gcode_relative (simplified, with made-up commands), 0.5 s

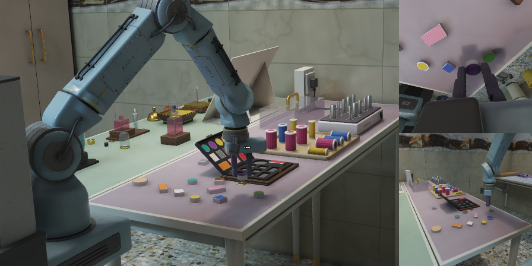R 541 -184 870, -1 -1 -100, 63 -77 0, 27. Camera -925 -1009 1375, 82 52 -23, 53 -85 -5

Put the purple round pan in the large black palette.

G91 G1 X106.1 Y49.2 Z-2.0 A0.3 B0.0 C19.1 S21.4
